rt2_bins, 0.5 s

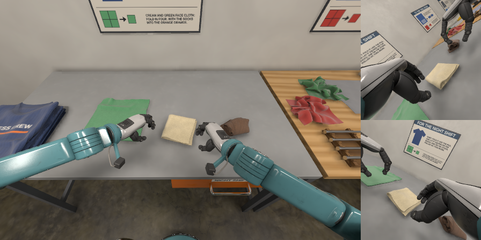R 448 -75 932, 32 38 -87, 92 8 37, 34, tips 15 22 124, 21 71 125, 4 71 125. L 483 122 932, 34 -24 -91, -74 53 -42, 34, tips 15 -22 124, 21 -72 125, 4 -72 125. Base. Head 0 49. Camera 135 -3 1398, 66 0 -75, 0 -100 0

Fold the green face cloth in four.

0 128 128 128 128 128 128 165 128 128 128 128 128 128 128 128 128 128 128 128 128 128 128 163 128 128 128 128 128 128 128 128 128 104 214 128 128 128
